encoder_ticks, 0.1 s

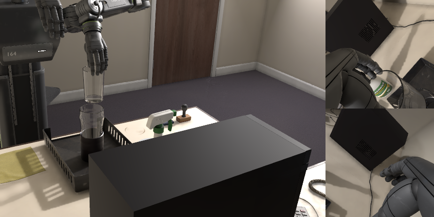R joints 136 11 -114 65 -72 74 -130, 599 -32 498, 0 0 -100, 100 0 0, 81, tips 13 -10 103, 18 89 104, 3 90 105, -11 90 102, -24 88 86. L joints 119 40 -103 109 81 -69 61, 535 103 345, 0 1 -100, -98 19 0, 64, tips 12 2 104, 18 -75 105, 3 -76 105, -11 -72 102, -23 -71 92. Torso joints 681. Camera 1655 -349 773, -76 50 -42, 53 85 6
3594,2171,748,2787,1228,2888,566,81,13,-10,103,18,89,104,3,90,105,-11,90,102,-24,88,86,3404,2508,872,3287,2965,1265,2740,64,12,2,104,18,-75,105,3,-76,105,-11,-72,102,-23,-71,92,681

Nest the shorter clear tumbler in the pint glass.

3594,2171,748,2790,1228,2886,568,81,13,-10,103,18,89,104,3,90,105,-11,90,102,-24,88,86,3388,2504,852,3306,2943,1304,2741,49,11,-16,105,17,-65,106,3,-71,104,-11,-68,102,-23,-72,92,682
